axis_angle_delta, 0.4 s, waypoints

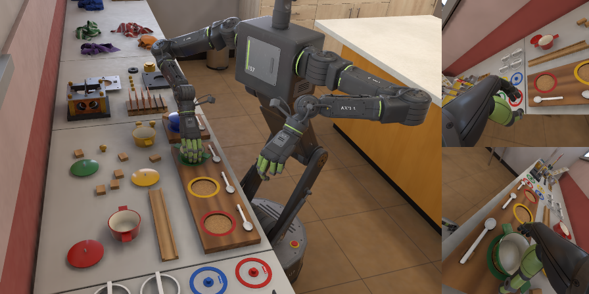R 344 -85 62, 1 -4 -100, 41 91 -3, 96, tips 14 -22 117, 21 115 119, 4 114 121, -12 113 118, -27 106 101. L 385 336 229, 0 0 -100, -100 0 0, 23, tips 15 -28 124, 24 -66 126, 6 -65 125, -10 -40 66, -21 -39 59. Base. Camera 1114 915 936, -56 -61 -56, -76 65 4

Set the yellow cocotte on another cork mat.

right position: 0.0 -0.3 1.8; rotation: -0.06 0.07 -1.00 1.0; thumb: 0.3 0.0 0.0; index: 0.0 0.1 0.0; middle: 0.0 0.3 -0.2; ring: -0.1 0.5 -0.2; little: -0.1 0.8 -0.6
left position: 0.0 0.0 0.0; gripper: 2.3; thumb: 0.0 0.1 0.0; index: 0.0 0.0 0.0; middle: 0.0 0.0 0.0; ring: 0.0 0.0 0.0; little: 0.0 0.0 0.0
base: 0.0 0.0 0.0
